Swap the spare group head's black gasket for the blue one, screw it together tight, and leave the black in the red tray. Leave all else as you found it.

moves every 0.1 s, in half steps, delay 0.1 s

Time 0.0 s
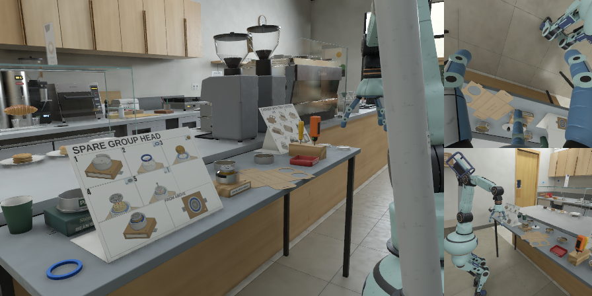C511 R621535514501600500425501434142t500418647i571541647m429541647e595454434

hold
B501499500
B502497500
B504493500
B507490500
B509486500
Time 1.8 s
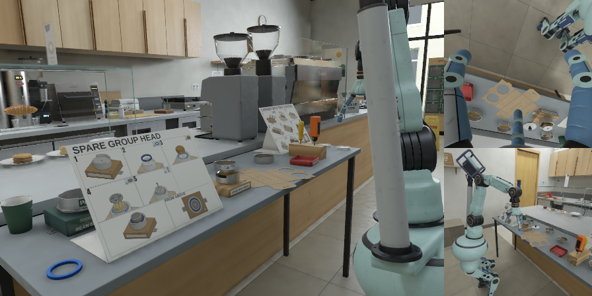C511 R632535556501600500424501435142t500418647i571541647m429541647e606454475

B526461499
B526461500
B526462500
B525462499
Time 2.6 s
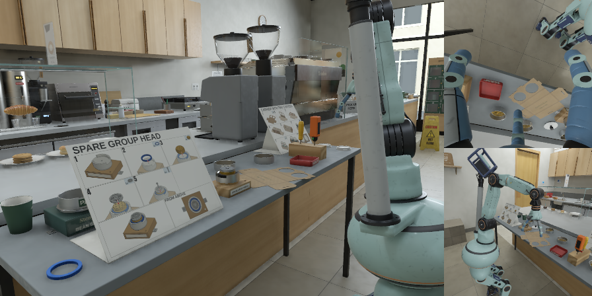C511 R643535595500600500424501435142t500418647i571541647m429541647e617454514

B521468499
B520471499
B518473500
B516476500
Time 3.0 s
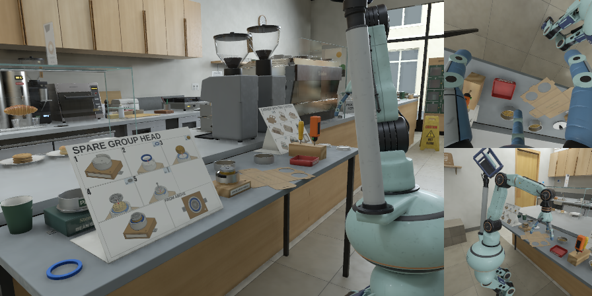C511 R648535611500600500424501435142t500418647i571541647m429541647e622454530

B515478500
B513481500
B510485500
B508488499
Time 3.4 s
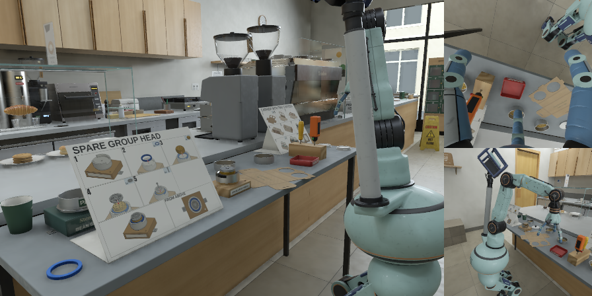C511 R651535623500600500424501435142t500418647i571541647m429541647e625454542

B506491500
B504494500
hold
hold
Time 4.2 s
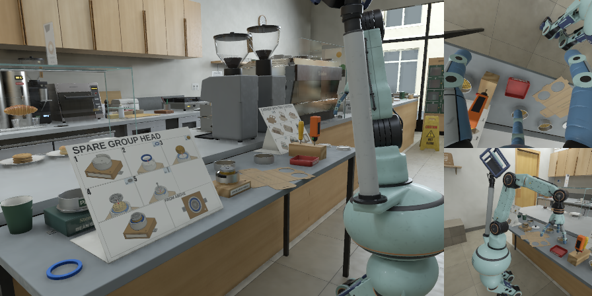C511 R652535627501600500424501435142t500418647i571541647m429541647e626454546

hold
R492510517497520510500t500504500i496498500m504498500
R485520536492542517500t500512500i490494500m510494500
R484528546489552521500i490494500m510494500
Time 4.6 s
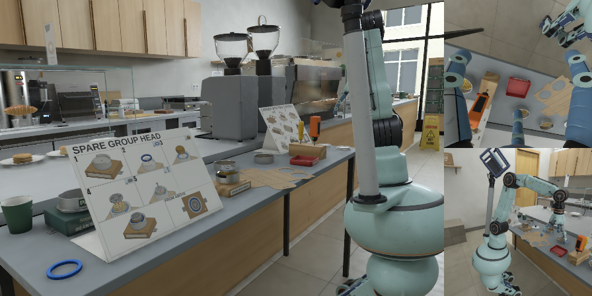C511 R652535628498600500420498440142t500419647i570540647m430540647e627455549

R482528546491552523500t500510499i491495499m509495499
R480526544491554523500t500506500i491495500m509495500
R480526542491554523500t500505500i490495500m510495500
R480528546491554525500t500505500i490494500m510494500
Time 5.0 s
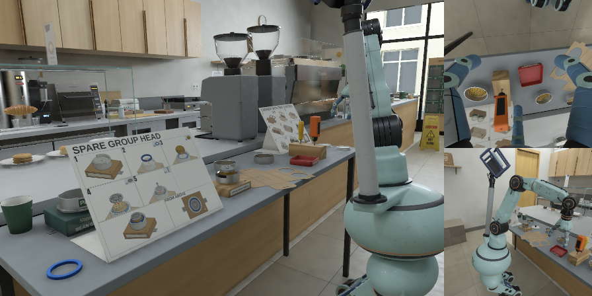C511 R647541638481598496405480476117t500433647i557533647m443533647e632460561

R482526544491554523500t500507500i490494500m510494500
R482526544491554523500t500508500i490494500m510494500
R480528542491554523500t500508500i496498500m504498500
R480528542491554523500t500508500i496498500m504498500
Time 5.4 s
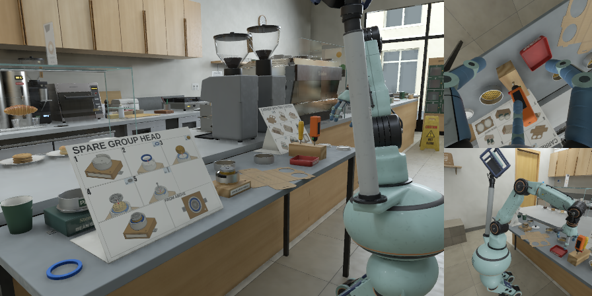C511 R642547648463593501409463517093t500440647i545526647m455526647e636465570

R480526542491554523500t500508500
R483524538491554523500t500499500i495497499m505497499
R483522534493550523500t500510499i483490497m517490497
R482520532496534516500t500504500i496497500m504497500
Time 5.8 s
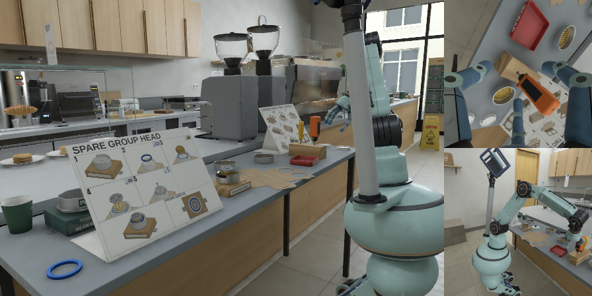C511 R638553658450586512431452555082t500449647i541524647m459524647e639468575

R480520528497516506500t500515498i489493498m511493498
R485514518500506502500t500499500i509505501m491505501
hold
hold
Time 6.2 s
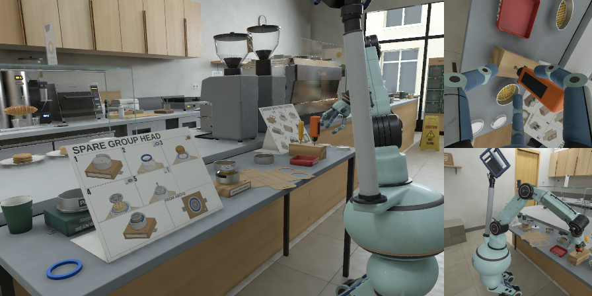C511 R634556664446582518445449566060t500459646i532518645m468518645e639471578

hold
R496514512500498500500
R489532525500494500500
R480546532
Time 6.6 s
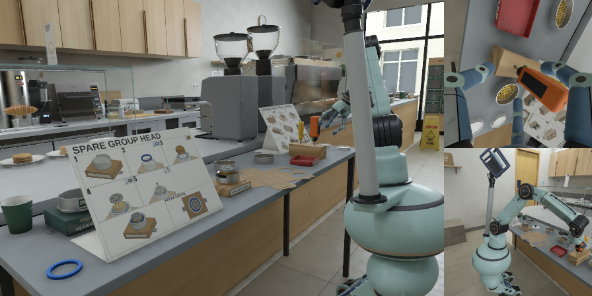C511 R634557664446582519445449566078t500453646i541523646m459523646e639471579

R474552531
R474548525
R477540521
R484530516
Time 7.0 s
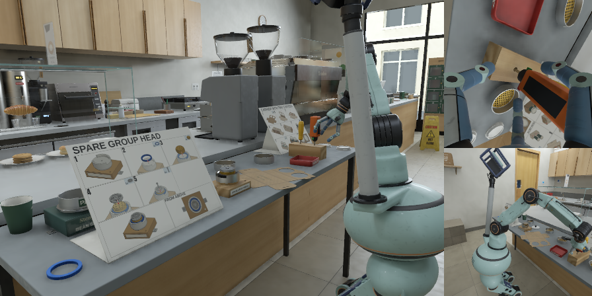C511 R629568671446582517443449565078t500453646i541523646m459523646e639478587

R488520511
hold
R498502500
Rt500506500i495497500m505497500
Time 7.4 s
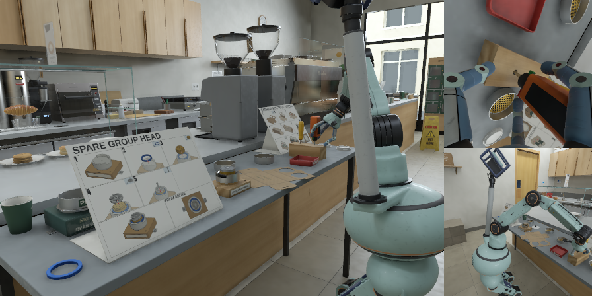C511 R626573673446582517443449565078t500453646i541523646m459523646e638481589

Rt500512500i490494500m510494500
Rt500512500i490494500m510494500
Rt500503500i496498500m504498500
Rt500508497i488493496m513493496
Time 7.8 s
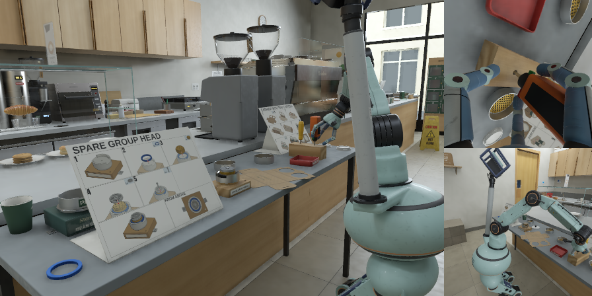C511 R626573673446582517443449565061t500463646i534519646m466519647e638481589

Rt500516494i476487490m524486490
Rt500523491i468482485m532482485
Rt500515494i474486488m523487489
Rt500511497i473488489m525489489
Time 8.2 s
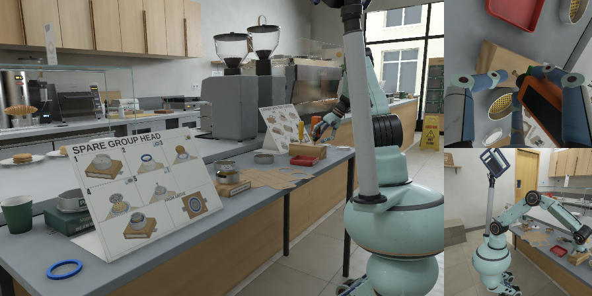C511 R626572673445582518443449564038t500478641i528512644m474512644e638481589

Rt500498503i483494495m517494495
Rt500481507i498506501m500504501
Rt500470508i510513503m488510502
Rt500474505i514512503m485511502
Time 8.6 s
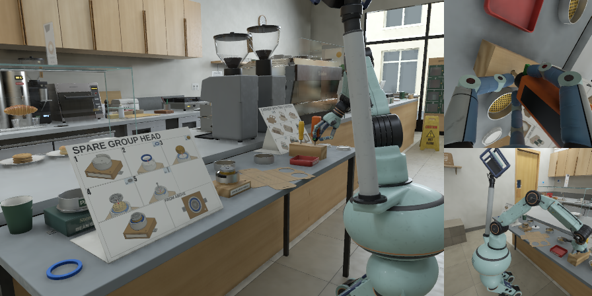C511 R626572673445582518444448564035t500481642i527509644m475512645e638481589

Ri513512502m485511501
Ri506506500m493504500
Ri501502500m499501500
R500496500500498498500i499499500
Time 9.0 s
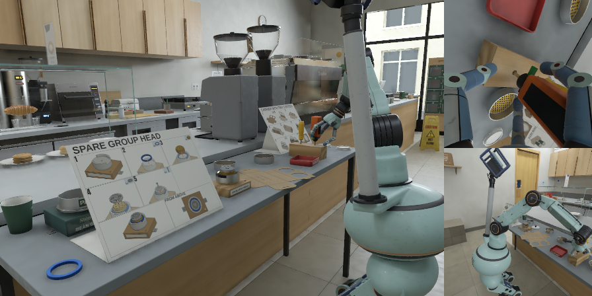C511 R626573673446582517443449565076t500456647i540524647m460523647e638481589

R495482495498494488500
R489468490495490475500
R487462492494488469500
R488466500494488469500
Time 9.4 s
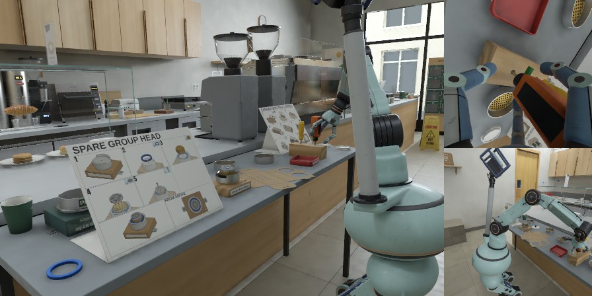C511 R625569672453587514436455563074t500455647i539523647m461523647e635479587

R489476507494488469500
R488484511494488467500
R488490515494488467500
R488492517494488467500
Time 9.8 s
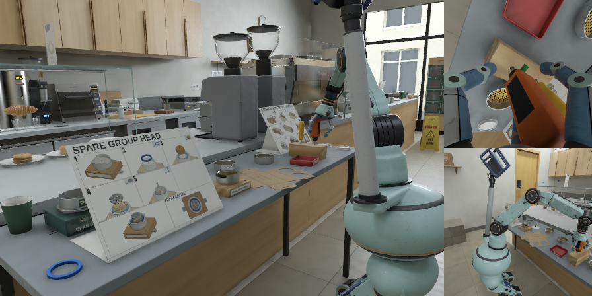C511 R624564673474596507422475558074t500455647i539523647m461523647e629478587

R488492517492488467500
R490492517494488471500
R492496511496492481500
hold
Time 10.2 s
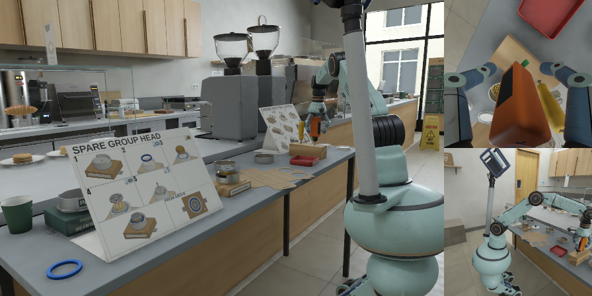C511 R622562676497600500414497551074t500455647i539523647m461523647e623483591

hold
hold
R502508500500502500500t500505500i496497500m504497500
R504516501500506500500
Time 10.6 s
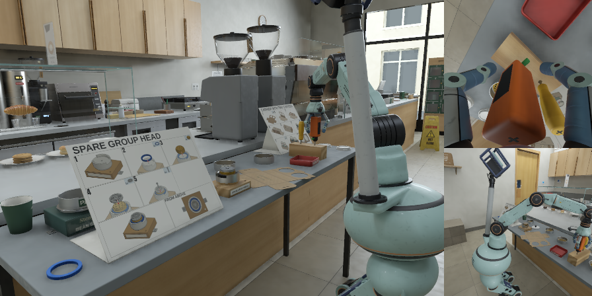C511 R622561677500600500413500550074t500455647i539523647m461523647e622484592

R504520501500506500500t500505500i495498500m504497500
R502518500500504500500t500505500i495498500m505497500
R502510500t500507499i491495498m509495498
Rt500502500i497498500m503499500
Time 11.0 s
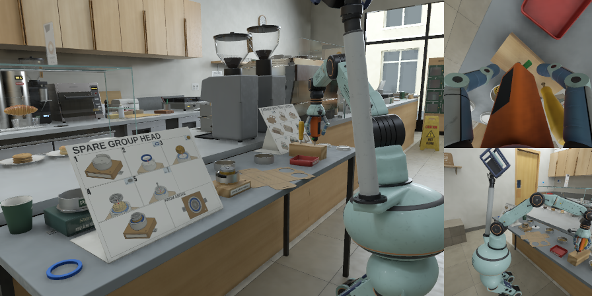C511 R622565677500600500415500553063t500461647i535520647m465520647e623485592

hold
Rt500504501i497498501m503498501
hold
Rt500505500i495497500m505497500
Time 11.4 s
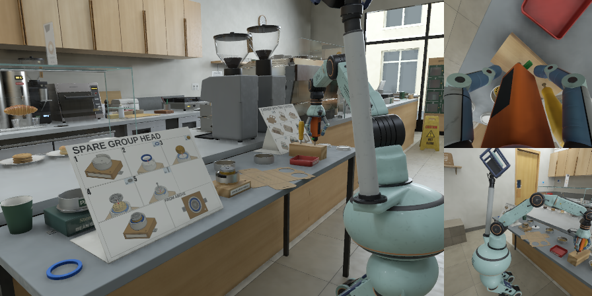C511 R622565677500600500415500553055t500464647i531518647m469518647e623485592

Rt500506500i495497500m505497500
Rt500506500i499500500m501500500
Rt500501499i498499499m502499499
Rt500510496i486492494m515491494
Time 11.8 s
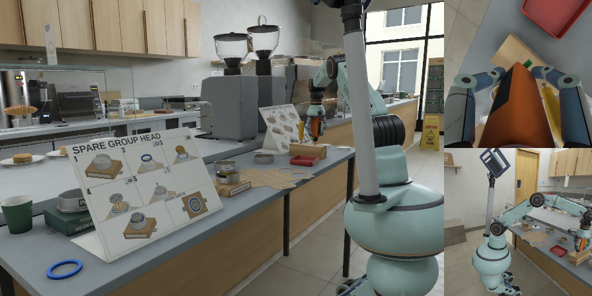C511 R622565677500600500415500553046t500470647i527516647m472516648e623485592

Rt500519491i473484486m527484486
Rt500527487i466480479m535480479
Ri467482480
hold
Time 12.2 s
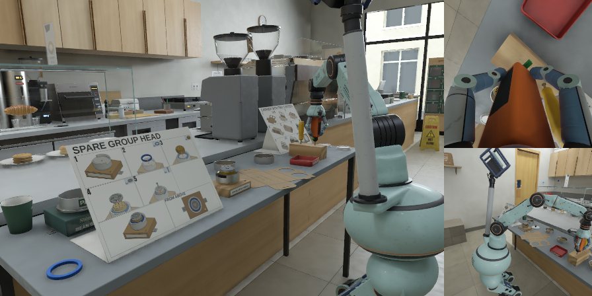C511 R622566677500600500415500553042t500472646i525514646m474515646e623485593

hold
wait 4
R500482498
R500462500
R500444500
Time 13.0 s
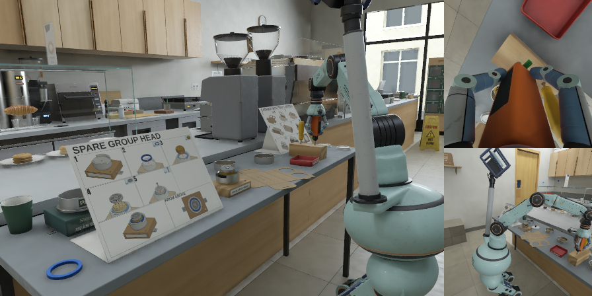C511 R622563677500600500415500553042t500472646i525514646m474515646e623484592

R500432500i467484480
R500426500
R495428493
R470442468
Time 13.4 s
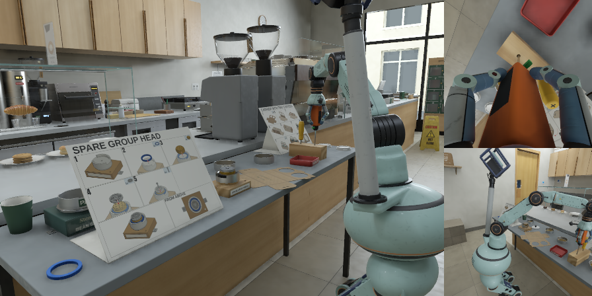C511 R622549677500600500416500554042t500472646i525514646m474515646e623482591

R443462440
R430478422
R426488418
R424494417
